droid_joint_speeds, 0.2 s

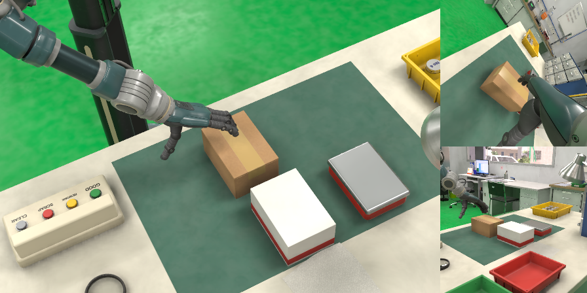R joints 26 115 -66 128 -66 9 124, 334 -373 113, 18 -18 -97, 70 71 0, 96, tips 15 -30 112, 21 124 112, 4 124 113, -13 125 110, -29 120 89. Torso joints 748. Camera 749 -1192 1254, -25 57 -78, 94 32 -7

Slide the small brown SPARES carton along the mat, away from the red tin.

[-1.28, 0.15, 1.05, 0.03, -0.44, -0.46, 0.77, 0.00, 0.000, 0.000, 0.000, 0.000, 0.000, 0.000, 0.000, 0.000, 0.000, 0.000, 0.000, 0.000, 0.000, 0.000, 0.000, 0.000]
